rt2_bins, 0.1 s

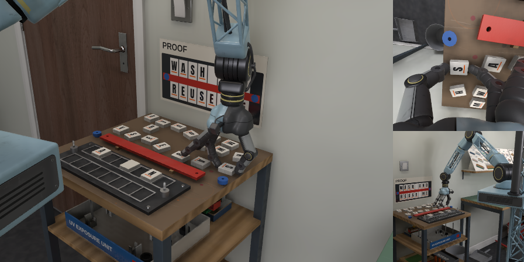R 691 -217 23, 0 0 -100, 20 98 0, 42, tips 0 -32 176, 30 124 158, 0 33 178, -30 121 160. Base. Camera -215 -483 524, 85 34 -40, 38 -92 2

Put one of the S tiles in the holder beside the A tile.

0 127 128 130 128 128 128 213 128 132 127 128 125 130 128 121 126 128 126 130 128 128 128
